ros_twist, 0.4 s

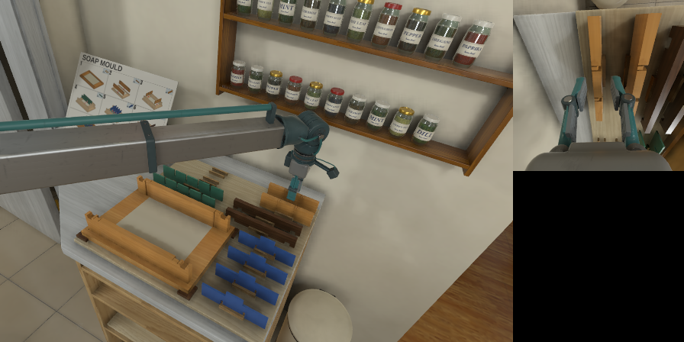R 841 -645 70, 5 0 -100, -100 1 -5, 36. Camera 142 -755 639, 76 26 -60, 42 -90 13

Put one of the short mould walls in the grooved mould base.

twist: {linear: {x: 0.000, y: 0.001, z: -0.019}, angular: {x: -0.02, y: -0.01, z: 0.00}}
gripper: {position: 0.036}
